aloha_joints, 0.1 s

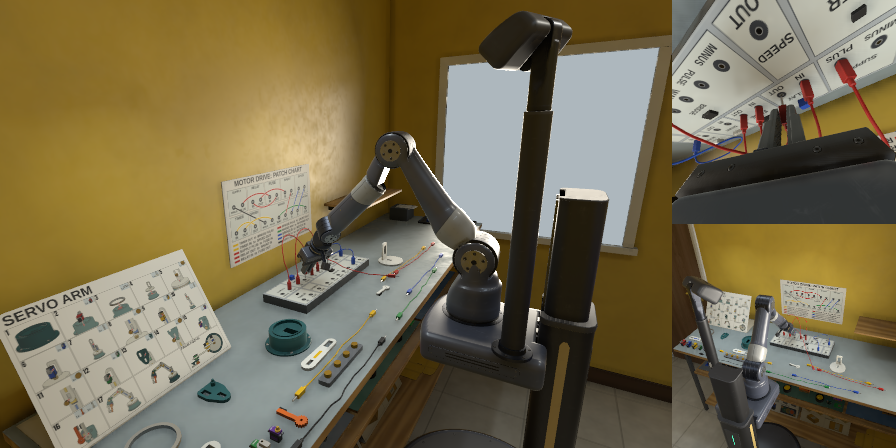R joints -4 44 90 -53 18 72, 638 -11 77, 57 -21 -80, 34 94 0, 11. Torso joints 525. Base. Camera -106 1036 606, 49 -83 -27, -87 -50 -3
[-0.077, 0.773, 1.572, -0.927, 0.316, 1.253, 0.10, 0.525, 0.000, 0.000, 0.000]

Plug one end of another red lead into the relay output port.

[-0.077, 0.783, 1.567, -0.943, 0.313, 1.269, 0.00, 0.525, 0.000, 0.000, 0.000]
